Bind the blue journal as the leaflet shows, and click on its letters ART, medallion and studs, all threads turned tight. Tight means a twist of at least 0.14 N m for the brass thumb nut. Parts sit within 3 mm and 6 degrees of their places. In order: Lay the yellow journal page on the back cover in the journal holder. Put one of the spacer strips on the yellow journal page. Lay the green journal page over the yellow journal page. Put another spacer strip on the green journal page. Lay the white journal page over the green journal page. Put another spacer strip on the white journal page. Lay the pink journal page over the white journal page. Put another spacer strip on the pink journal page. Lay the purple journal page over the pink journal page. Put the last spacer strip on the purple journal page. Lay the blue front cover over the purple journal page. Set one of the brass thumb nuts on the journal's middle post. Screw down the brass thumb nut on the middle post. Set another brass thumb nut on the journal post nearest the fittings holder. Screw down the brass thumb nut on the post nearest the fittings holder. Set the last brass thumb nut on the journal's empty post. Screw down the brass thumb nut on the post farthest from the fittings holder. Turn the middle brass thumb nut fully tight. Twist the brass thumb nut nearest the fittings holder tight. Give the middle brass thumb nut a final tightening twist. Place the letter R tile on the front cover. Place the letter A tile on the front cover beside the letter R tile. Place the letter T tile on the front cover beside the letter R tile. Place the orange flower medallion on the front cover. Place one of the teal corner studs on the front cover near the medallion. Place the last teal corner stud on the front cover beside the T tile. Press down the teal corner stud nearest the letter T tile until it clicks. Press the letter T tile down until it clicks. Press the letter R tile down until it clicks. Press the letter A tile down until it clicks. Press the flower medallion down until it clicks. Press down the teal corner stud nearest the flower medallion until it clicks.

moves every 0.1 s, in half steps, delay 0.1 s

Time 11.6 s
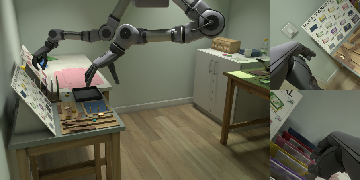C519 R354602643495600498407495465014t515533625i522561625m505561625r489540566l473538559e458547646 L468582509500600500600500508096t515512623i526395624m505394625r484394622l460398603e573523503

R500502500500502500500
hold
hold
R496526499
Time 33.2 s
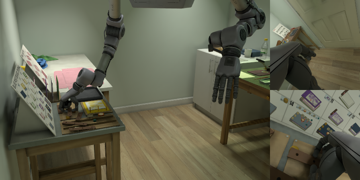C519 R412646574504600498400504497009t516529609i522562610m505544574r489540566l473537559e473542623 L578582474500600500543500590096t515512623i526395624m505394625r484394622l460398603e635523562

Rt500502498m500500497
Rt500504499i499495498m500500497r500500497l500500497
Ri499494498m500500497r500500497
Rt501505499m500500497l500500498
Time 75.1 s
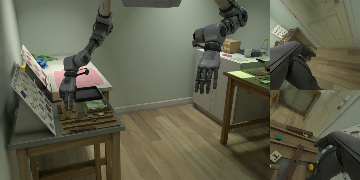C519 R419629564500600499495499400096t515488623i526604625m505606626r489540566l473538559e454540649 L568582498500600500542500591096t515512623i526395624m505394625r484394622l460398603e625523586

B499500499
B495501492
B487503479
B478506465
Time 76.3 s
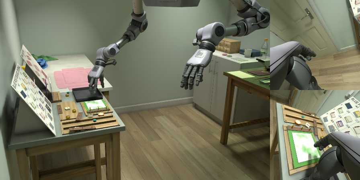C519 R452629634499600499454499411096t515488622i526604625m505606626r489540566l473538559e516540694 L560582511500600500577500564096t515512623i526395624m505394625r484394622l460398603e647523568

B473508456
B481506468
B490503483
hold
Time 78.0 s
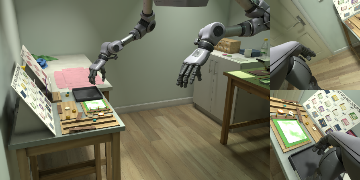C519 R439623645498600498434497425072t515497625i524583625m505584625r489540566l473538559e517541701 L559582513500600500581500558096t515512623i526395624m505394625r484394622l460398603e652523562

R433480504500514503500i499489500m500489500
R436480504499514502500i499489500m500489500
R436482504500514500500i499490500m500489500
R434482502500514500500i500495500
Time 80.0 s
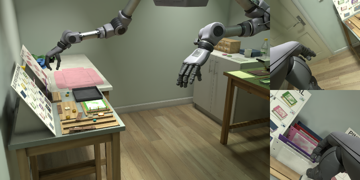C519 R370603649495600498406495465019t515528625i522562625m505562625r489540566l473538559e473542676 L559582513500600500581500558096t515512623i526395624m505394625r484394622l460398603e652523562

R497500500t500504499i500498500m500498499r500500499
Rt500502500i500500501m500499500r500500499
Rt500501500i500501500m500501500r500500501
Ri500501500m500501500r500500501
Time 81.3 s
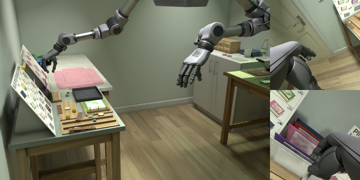C519 R366610647501600499406501465015t515532625i522562626m505562625r489540566l473538559e466540666 L559582513500600500581500558096t515512623i526395624m505394625r484394622l460398603e652523562

R497532498501500498500
R508518503499500504500
R516512509497500510500
R515510506495500514500
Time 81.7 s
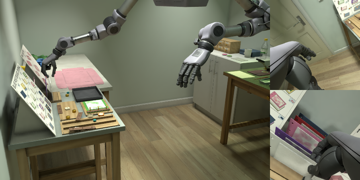C519 R367615647498600499406498465015t515532625i522562626m505562625r489540566l473538559e466541664 L559582513500600500581500558096t515512623i526395624m505394625r484394622l460398603e652523562

R508518503496500509500
R500526500
R495524497
R497516498
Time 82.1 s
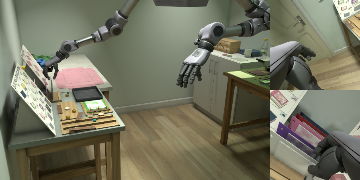C519 R367620648494600497406494465015t515532625i522562626m505562625r489540566l473538559e467542663 L559582513500600500581500558096t515512623i526395624m505394625r484394622l460398603e652523562

R498508499
hold
hold
Rt500502500i500497500m500499501
Rt500506500i499494500m500496501
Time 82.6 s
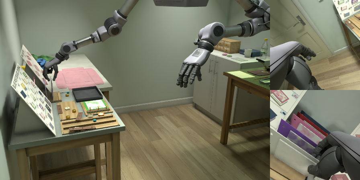C519 R367621647494600497406494465015t515532625i522562626m505562625r489540566l473538559e466541662 L559582513500600500581500558096t515512623i526395624m505394625r484394622l460398603e652523562

Ri499494500m500495500
Rt500506500i499494500m500494500
Rt500505500i499494500m500494500
Rt500505500m500494500
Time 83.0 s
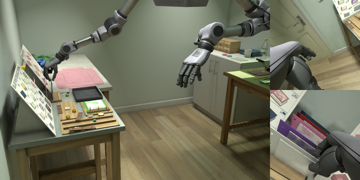C519 R367621647494600497406494465003t515538625i521555626m505556626r489540566l473538559e466541662 L559582513500600500581500558096t515512623i526395624m505394625r484394622l460398603e652523562

Rt501506498i500495498m500497498r500500499
Rt502516493i499492496m500494496r500500497l500500498
Rt503525488i499488494m500491493
Rt503526488i499486494m500489494r500500497l500500497
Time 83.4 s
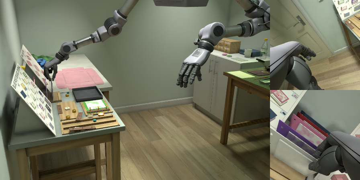C519 R367621648494600497406494465000t515539624i521554626m505554625r489540564l473538558e466541662 L559582513500600500581500558096t515512623i526395624m505394625r484394622l460398603e652523562

Rr500500497
Ri499485494r500500497l500500498
Rr500500497l500500498
Rr500500497l500500498
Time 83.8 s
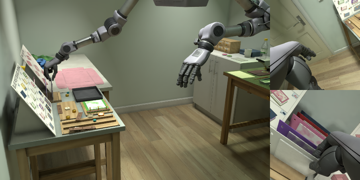C519 R367621647494600497406494465000t515540624i521553626m505554625r489540560l473538555e466541662 L559582513500600500581500558096t515512623i526395624m505394625r484394622l460398603e652523562

hold
R500498500r500501498l500501498
R500488500
R502474501
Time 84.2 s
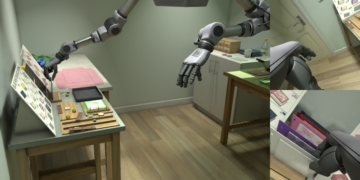C519 R367620647494600497406494465000t515540624i521553626m505554625r488541558l473538553e467542663 L559582513500600500581500558096t515512623i526395624m505394625r484394622l460398603e652523562

R503454502t504525489r500501499l500501499
R503434502
R503420502
R503410502r500501499l500501499
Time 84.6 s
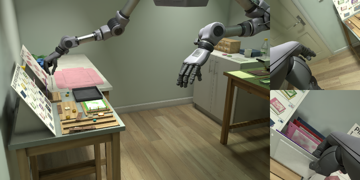C519 R368604648494600497406494466000t515540624i521554626m505554625r488542557l472539552e471542672 L559582513500600500581500558096t515512623i526395624m505394625r484394622l460398603e652523562

R505410503
R505410503
R504432501
R503460500
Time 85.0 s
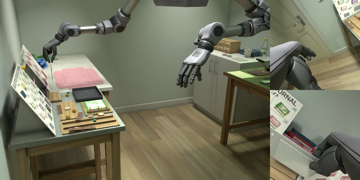C519 R369588648494600497406493465000t515540624i521554626m505554625r488543556l472540551e472538683 L559582514500600500581500558096t515512623i526395624m505394625r484394622l460398603e652523562

R500480500
hold
R500500500
hold
R506502502501500498500
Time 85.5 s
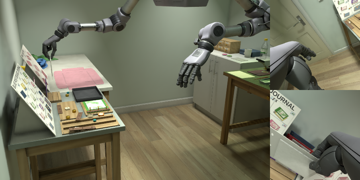C519 R369586648494600497406494465000t515540624i521554626m505554625r488543556l472540551e472537684 L559582513500600500581500558096t515512623i526395624m505394625r484394622l460398603e652523562

R526508511503502490500
R555516522504504481500
R584524533506508470500
R603530539508510464500
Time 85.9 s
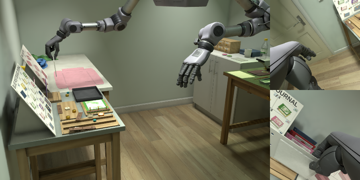C519 R378588652504600500405504468000t515540624i521554626m505554625r488543556l472540551e476536691 L559582513500600500581500558096t515512623i526395624m505394625r484394622l460398603e652523562

R610532542509510463500
R611534544509510460500
R614534544509510460500
R610532542509510460500
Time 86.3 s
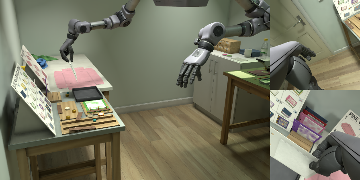C519 R403595661532595505408533476000t515540624i521554626m505554625r488543556l472540551e483529704 L559582513500600500581500558096t515512623i526395624m505394625r484394622l460398603e652523562

R612534543509510460500
R611534544509510460500
R612536546509510460500
R614536544509512460500
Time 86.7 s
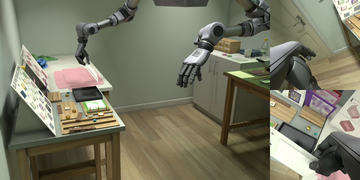C519 R429602671558581508420559486000t515540624i521554626m505554625r488543556l472540551e488523712 L559582513500600500581500558096t515512623i526395624m505394625r484394622l460398603e652523562

R614536544509512460500
R615536545509510460500
R614536544509510460500
R609536543508510461500i499484493m500490495
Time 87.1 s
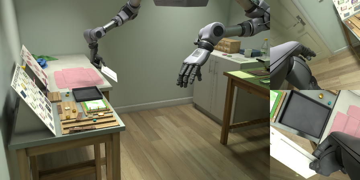C519 R454609680580560507440580497000t515540624i521554626m505554625r488543556l472540551e495523715 L559582513500600500581500558096t515512623i526395624m505394625r484394622l460398603e652523562

R583528532506508470500
R546516518504504483500
R519506508
R506502502500500497500
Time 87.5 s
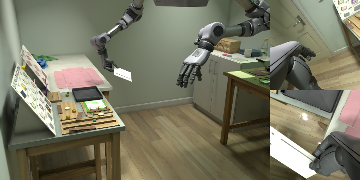C519 R470614686590544505456590503000t515540624i521554626m505554625r488543556l472540551e499525715 L559581513500600500581500558096t515512623i526395624m505394625r484394622l460398603e652523562

R500500500
hold
B501500501
B506501508
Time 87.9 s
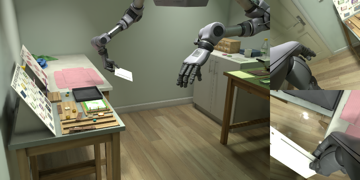C519 R470614686590544505456590503000t515540624i521554626m505554625r488543556l472540551e499525714 L559582513500600500581500558096t515512623i526395624m505394625r484394622l460398603e652523562

B517504521
B529508535
B539511548
B547514559
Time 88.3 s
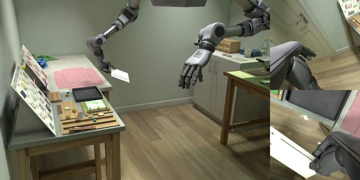C519 R456614669589544514456590498000t515540624i521554626m505554625r488543556l472540551e482525699 L561582505500600500575500566096t515512623i526395624m505394625r484394622l460398603e649523562

B553516566
B556516570
B556517572
B556517572
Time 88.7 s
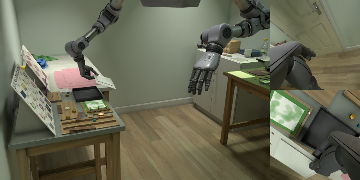C519 R434614632585544529457590491000t515540624i521554626m505554625r488543556l472540551e450525661 L567582490500600500562500578096t515512623i526395624m505394625r484394622l460398603e642523562

B552516566
B545513557
B536510546
B526507533
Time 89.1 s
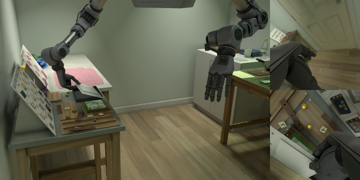C519 R418614589578544545460590482000t515540624i521554626m505554625r488543556l472540551e430526625 L576581475500600500546500589096t515512623i526395624m505394625r484394622l460398603e636523561

B514504518
hold
hold
hold
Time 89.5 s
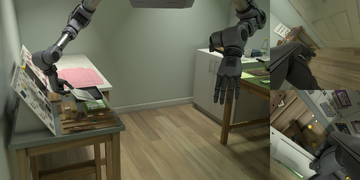C519 R416614579576544549461590481000t515540624i521554626m505554625r488543556l472540551e428526618 L579582472500600500542500591096t515512623i526395624m505394625r484394622l460398603e636523561

hold
hold
R518508523506502495500
R538518547512506486500
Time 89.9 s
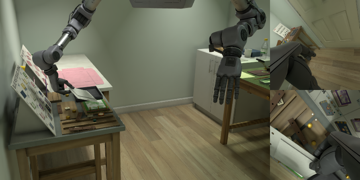C519 R416614580576543549461590481000t515540624i521554626m505554625r488543556l472540551e428526619 L579582473500600500542500591096t515512623i526395624m505394625r484394622l460398603e636523561

R556526567519508479500
R565530578523508475500
R573534584524508473500
R571532583525508476500
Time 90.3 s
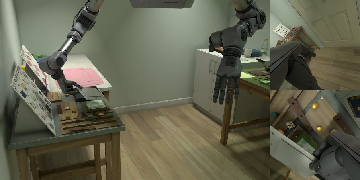C519 R429619595584523549476597497000t515540624i521554626m505554625r488543556l472540551e437532619 L579582473500600500542500591096t515512623i526395624m505394625r484394622l460398603e635523561

R549524559517506483500
R527514534510504490500
R511506515
R504500505501500498500t505524489i499483492m500491495
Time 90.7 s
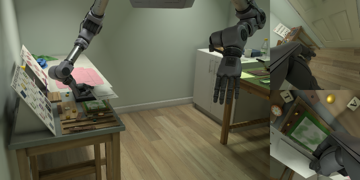C519 R439623606588507546487599509000t515540624i521554626m505554625r488543556l472540551e443536618 L579582473500600500542500591096t515512623i526395624m505394625r484394622l460398603e635523561

hold
R498500499
R498502499
R493508500500502500500
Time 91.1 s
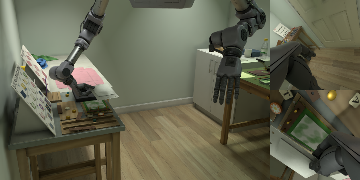C519 R439623606588507546488599509000t516540624i521553626m505553625r488543556l472540551e443536618 L579582473500600500542500591096t515512623i526395624m505394625r484394622l460398603e635523561

R484514498501506498500
R475522497501508498500
R471526496500510500500
R468528497500512500500
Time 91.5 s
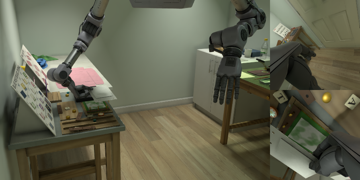C519 R435627606590506542489599510000t516540624i521553626m505553625r488543556l472540551e441540611 L579582473500600500542500591096t515512623i526395624m505394625r484394622l460398603e635523561

R468528497500512500500
R475522497500508500500
R484516498500506500500
hold
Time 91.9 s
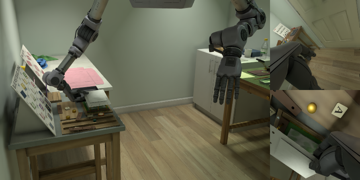C519 R429632605594505534491599511000t516540624i521553626m505553625r488543556l472540551e437544600 L579582473500600500542500591096t515512623i526395624m505394625r484394622l460398603e635523561

hold
R499500502
hold
hold
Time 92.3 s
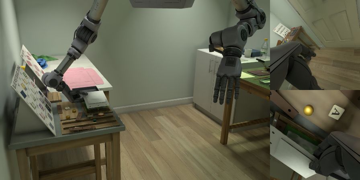C519 R429633605594505534490599511000t516540624i521553626m505553625r488543556l472540551e437544600 L579582473500600500542500591096t515512623i526395624m505394625r484394622l460398603e635523561

hold
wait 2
R500498503t503524489m500492496
hold
hold
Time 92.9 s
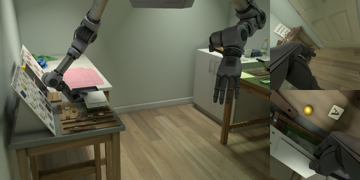C519 R429632605594505534490599511000t515540624i521553626m505554625r488543556l472540551e437544600 L579582473500600500542500591096t515512623i526395624m505394625r484394622l460398603e636523561

hold
R501504498
R502508497500500497500
R502510497501500498500
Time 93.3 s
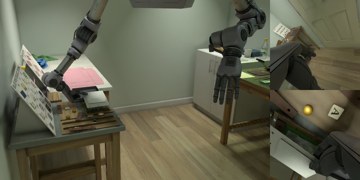C519 R429633605594505534491599511000t515540624i521553626m505554625r488543556l472540551e437545598 L579582473500600500542500591096t515512623i526395624m505394625r484394622l460398603e635523561

R501508498503500502500
R501502498509500504500
R500496497514500505500
R501496496509500504500
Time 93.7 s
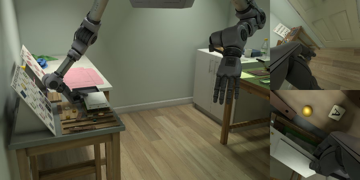C519 R429634604594505534489598517000t515540624i521553626m505554625r488543556l472540551e438545597 L579582473500600500542500591096t515512623i526395624m505394625r484394622l460398603e635523561

hold
hold
hold
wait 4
R502500497510500503500
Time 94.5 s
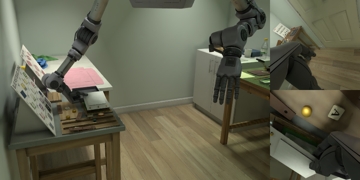C519 R429634604594505534488597519000t515540624i521553626m505554625r488543556l472540551e438545598 L579582473500600500542500591096t515512623i526395624m505394625r484394622l460398603e635523561

R502500494517500507500t503518493i499487494m500493497
R500504493503496517500t501506498i500495498m500498499
R499506494488492524500t501500500i500501500m500500499
R498508496479492527500t501500500m500501500
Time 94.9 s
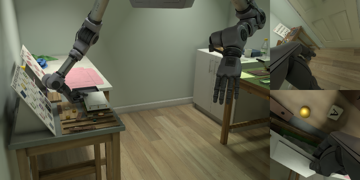C519 R429634604592512537479595523000t514539624i521554626m505555626r488543556l472540551e441544605 L579582473500600500542500591096t515512623i526395624m505394625r484394622l460398603e636523561

R495508497473492528500t501500500i500501500
R494506501470492525500t501500500i500501500m500501500
R493504503471494524500t500498499i500503499m500502499
R492502501469496522500t500494499i501507499m500506499r500499503l500499502
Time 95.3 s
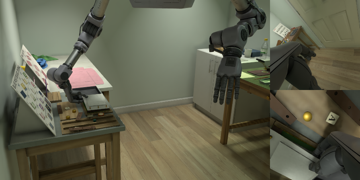C519 R428637604585537537460591501004t515537625i521556626m505557626r488543556l472540551e443535619 L579582473500600500542500591096t515512623i526395624m505394625r484394622l460398603e636523561

R492502501469498522500r500498506l501498505
R487504501472498522500t500497500i500504500m500503500r500497507l501498506
R482500497478500521500i500500501r500499505l500499505
R477484494486500517500t500500501r500500504l500500503
